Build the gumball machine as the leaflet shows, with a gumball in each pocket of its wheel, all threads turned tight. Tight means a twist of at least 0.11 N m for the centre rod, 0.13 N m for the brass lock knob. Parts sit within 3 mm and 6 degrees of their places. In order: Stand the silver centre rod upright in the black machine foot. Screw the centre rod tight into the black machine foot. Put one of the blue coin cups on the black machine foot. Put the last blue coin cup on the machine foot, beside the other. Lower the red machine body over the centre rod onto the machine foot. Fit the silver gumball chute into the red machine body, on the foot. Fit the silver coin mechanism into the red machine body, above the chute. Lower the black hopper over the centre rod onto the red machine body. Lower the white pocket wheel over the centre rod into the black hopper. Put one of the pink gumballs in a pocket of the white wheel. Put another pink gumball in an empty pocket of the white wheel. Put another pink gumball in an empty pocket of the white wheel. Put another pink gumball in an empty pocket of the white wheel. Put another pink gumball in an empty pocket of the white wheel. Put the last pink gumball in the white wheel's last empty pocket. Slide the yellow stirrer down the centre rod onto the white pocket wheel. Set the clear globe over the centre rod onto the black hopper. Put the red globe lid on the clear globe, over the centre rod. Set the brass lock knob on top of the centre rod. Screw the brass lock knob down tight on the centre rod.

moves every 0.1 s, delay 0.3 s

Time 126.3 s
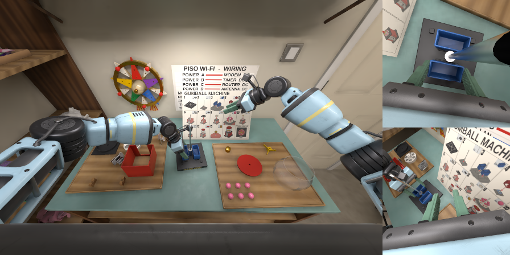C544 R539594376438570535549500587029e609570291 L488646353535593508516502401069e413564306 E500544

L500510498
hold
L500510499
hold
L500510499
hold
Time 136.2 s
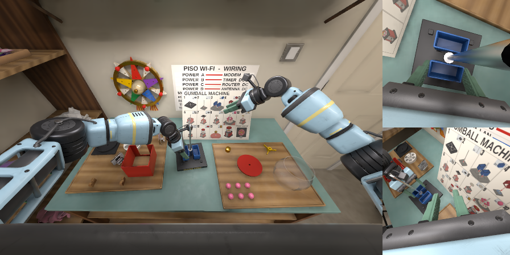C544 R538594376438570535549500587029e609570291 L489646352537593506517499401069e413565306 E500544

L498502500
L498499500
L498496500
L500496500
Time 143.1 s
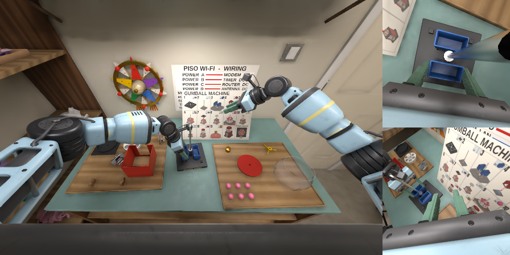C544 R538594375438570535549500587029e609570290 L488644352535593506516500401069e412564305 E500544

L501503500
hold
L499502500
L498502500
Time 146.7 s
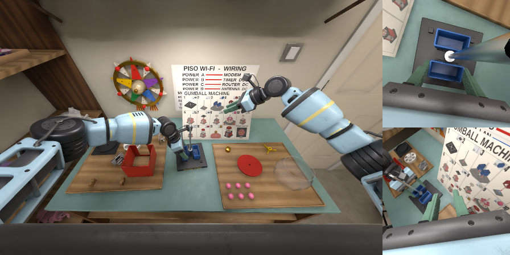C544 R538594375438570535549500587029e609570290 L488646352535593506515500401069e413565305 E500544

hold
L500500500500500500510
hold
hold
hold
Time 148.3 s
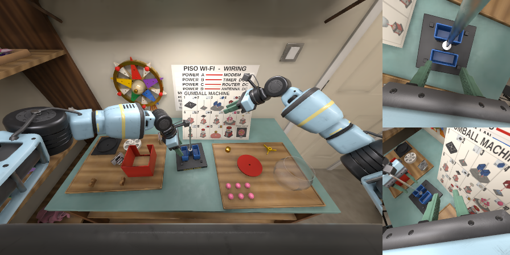C544 R538594375438570535549500587029e609570290 L479634347524597504514501401062e406553305 E500544

L458491476498503519500e491479495
L458493476498503519493e493482495
L458493477498503519500e494484496
L459496476497502519496e495487497
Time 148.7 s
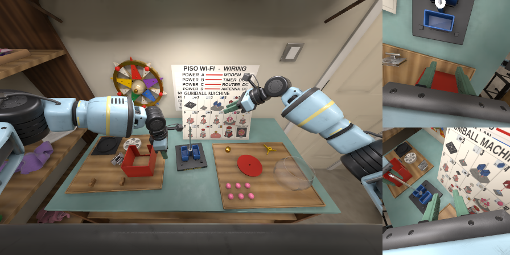C544 R538594375438570535549500587029e609570290 L459629336494600501509502400036e401543303 E500544

L461495477497502518500e496489497
L465493480498502516500e497489496
L479497488498501510500
L493500496
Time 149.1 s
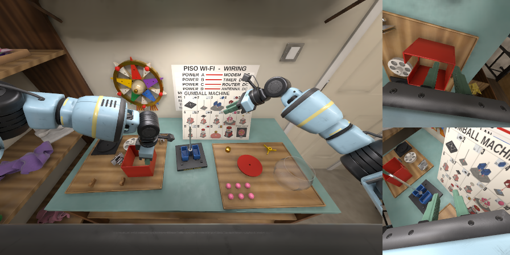C544 R538594375438570535549500587029e609570290 L442626325468595499505501400032e398537301 E500544

hold
hold
hold
hold
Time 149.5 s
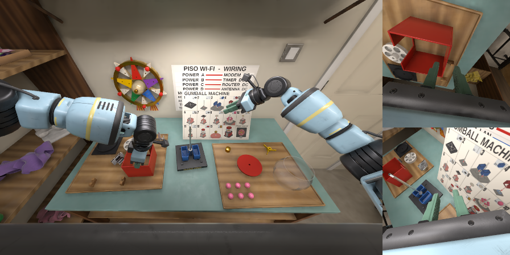C544 R538595376438570535549500587029e609570290 L438626324463593498505499400032e397536300 E500544

L500499500
hold
hold
hold
L497509500
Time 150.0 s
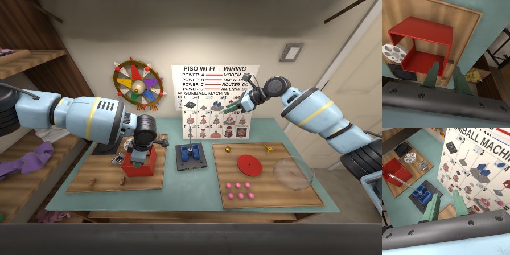C544 R538595376438570535549500587029e609570290 L438625324463593498505499400032e397535300 E500544

L493519499
L492527499500499500500
L493529499500499500500e495526500
L496524499e496524500
L498516500
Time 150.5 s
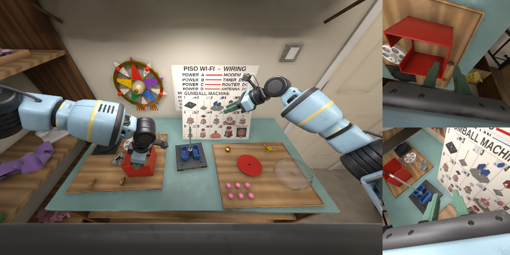C544 R538595376438570535549500587029e609570291 L436631323463593498505499400032e397540301 E500544

hold
L500502500
hold
L500500500500500500468
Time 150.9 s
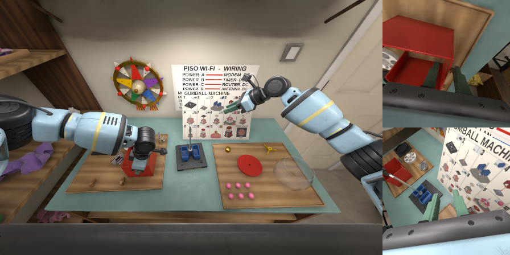C544 R538594375438570535549500587029e609570290 L435640323463593497506499400032e396546300 E500544

L500500500
hold
hold
hold
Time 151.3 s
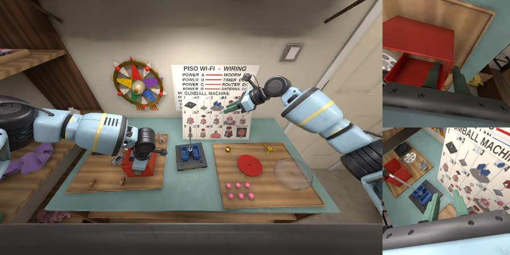C544 R538594375438570535549500587029e609570290 L435640323463593497506499400015e396546301 E500544

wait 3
L500493500
L500485500500499500500
L503476503501495499500
L506471504502490499500
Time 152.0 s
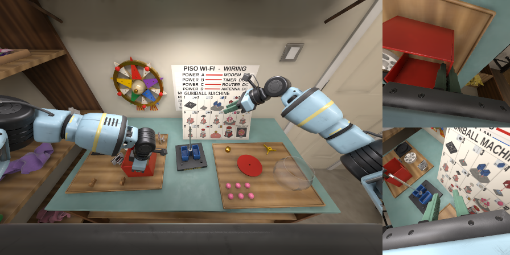C544 R538595375438570535549500587029e609570290 L435639323463593497506499400003e396546300 E500544

L509471507504486498500
L511473508505483497500
L511474509505482497500
L511473509504482498500e503487500
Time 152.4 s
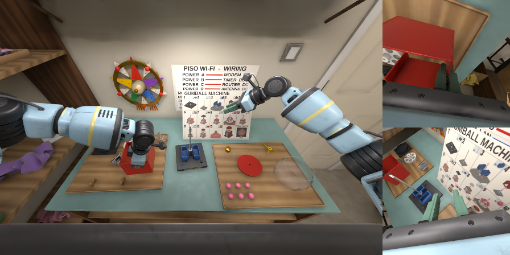C544 R538594375438570535549500587029e609570290 L436629324465593494516500401003e394541299 E500544

L511473509504482497500e503486500
L512473508505482497500e502487499
L511474508505482497500e502489499
L511473509505482497500e503488499
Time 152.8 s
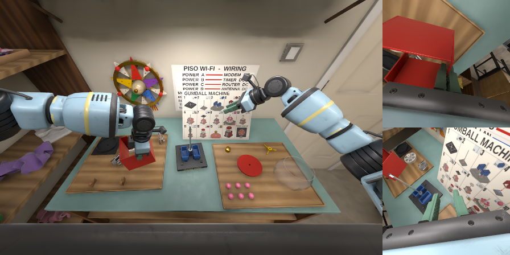C544 R538594375438570535549500587029e609570290 L441618328471595491543504410003e395536299 E500544

L511474509504482497500e504489500
L512473509504482498500e505488500
L512473509505482498500e504488499
L511473509505482497500e503487498
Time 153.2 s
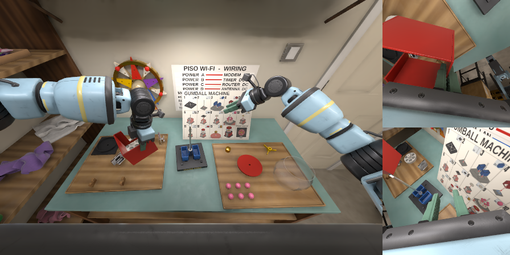C544 R538594375438570535549500587029e609570290 L447605332480597490569507428003e395531298 E500544

L510473509504482497500
L511474509504483498500
L511474510504483498500
L512473509504482497500
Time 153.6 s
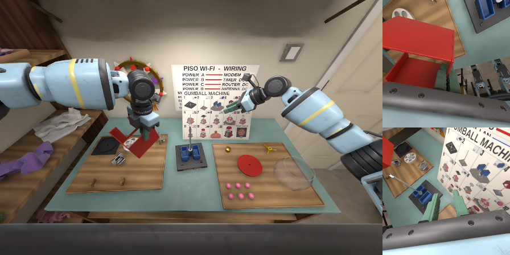C544 R538594375438570535549500587029e609570290 L451595336486599491585507448003e397526298 E500544

L511473509505482497500
L511473509505482498500
L511474510504482498500e508486498
L511475510504483497500e508486498
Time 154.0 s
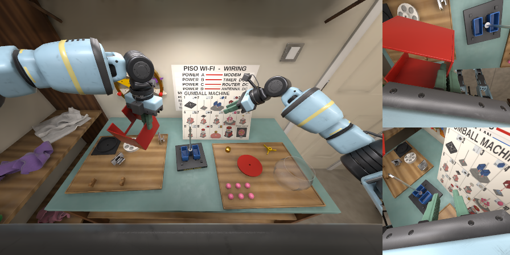C544 R538594375438570535549500587029e609570290 L457583340494600494597505477003e399522297 E500544

L510478509504483497500e508489499
L510482509503482497500e508491500
L511487509502482497500e509493501
L511493509501482497500e509498503
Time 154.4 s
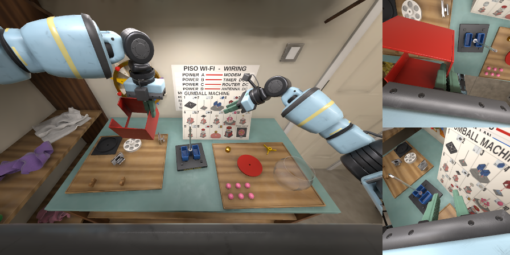C544 R538594375438570535549500587029e609570290 L461573344499600499600501501003e402517297 E500544

L511494509500482496500e508498502
L511498508499482496500e509499503
L511500508499482496500e508500503
L511499509499482496500e508500503
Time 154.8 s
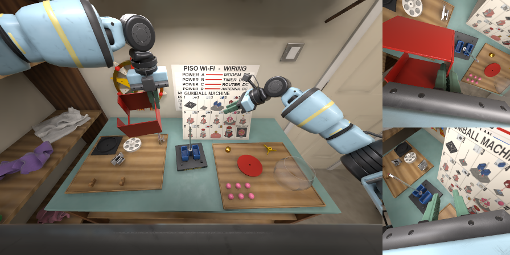C544 R538594375438570535549500587029e609570290 L465568348504600502596495529003e405515297 E500544

L511499509499482496500e508500503
L510499508498482496500e508501503
L511498508498482496500e508501503
L511498508498483496500e509500503
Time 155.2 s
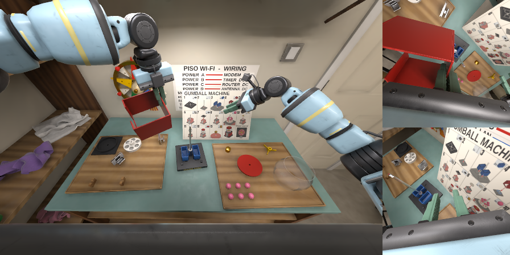C544 R538594375438570535549500587029e609570290 L471569353512599502581489557003e409515299 E500544

L511500508497483496500e509502504
L511497509497482496500e509502503
L511499508496482496500e509503503
L511499508496483495500e508501502
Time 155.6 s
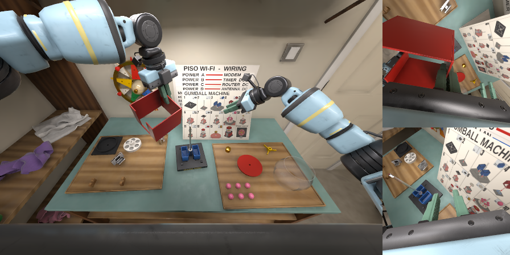C544 R538594375438570535549500587029e609570290 L476568356518598503562486577003e412516300 E500544

L510499509496483495500e508501502
L510498509496482496500e509501502
L511498508496482495500e509502503
L511499508495483495500e509503503
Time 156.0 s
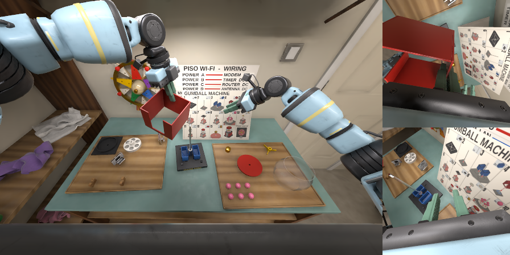C544 R538594375438570535549500587029e609570290 L480569360524597503538487592003e416517302 E500544

L511499508495483495500e509503503
L511502508494483495500e509504503
L511505508494483495500
L510514507494484495500
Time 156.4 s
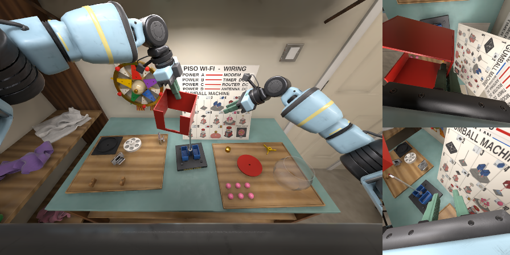C544 R538595375438570535549500587029e609570290 L485569364530595505514491599003e419518303 E500544

L507524506496489496500
L504532503498493498500
L502539501
L501541500499499499500e498519505
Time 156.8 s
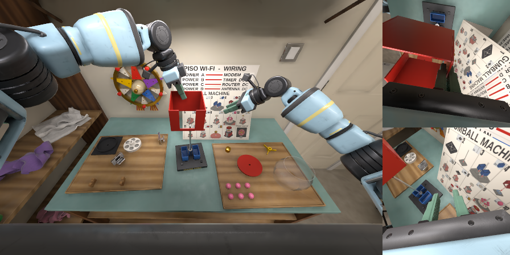C544 R538594375438570535549500587029e609570290 L489573368536593506488499599003e422522305 E500544

L500543499e499520505
L500543499e500521504
L499543499e502522504
L499544499e503524504
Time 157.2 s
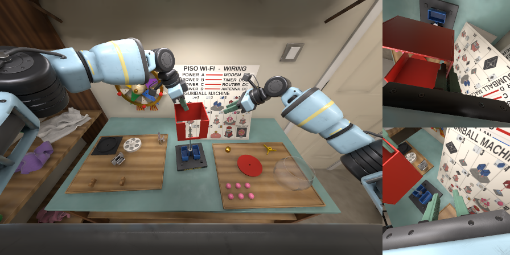C544 R538594375438570535549500587029e609570290 L490591368536593506484500599003e421531307 E500544

L500544499e504525504
L500543499e505526503
L501541500e506526502
L500537500e507524501
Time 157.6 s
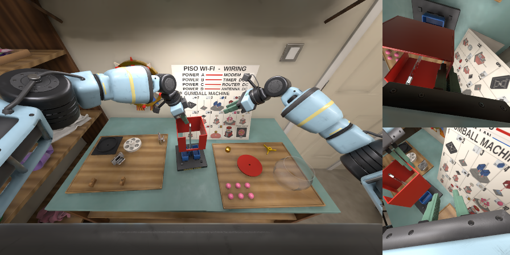C544 R538595375438570535549500587029e609570290 L490614368536593506484500599003e422541309 E500544

L500529499e506519500
L500516500e504511500
L500507499e502506500
Le500502500
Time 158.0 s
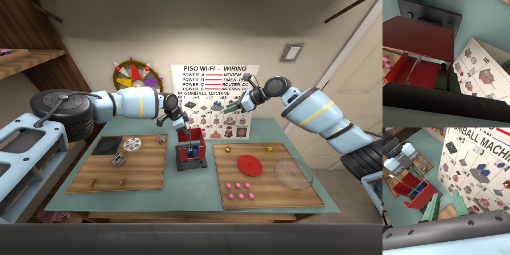C544 R538594375438570535549500587029e609570290 L490629368536593506484500599003e425551309 E500544

L500498499499500499500
hold
hold
hold
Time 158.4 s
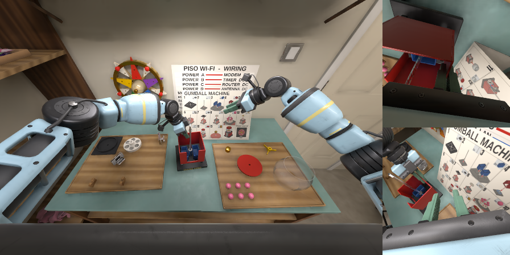C544 R538594376438570535549500587029e609570290 L490632368536593506484500599003e426553309 E500544

L500498500
hold
L499500499
L498502499498500500500
L498503499
L500503499
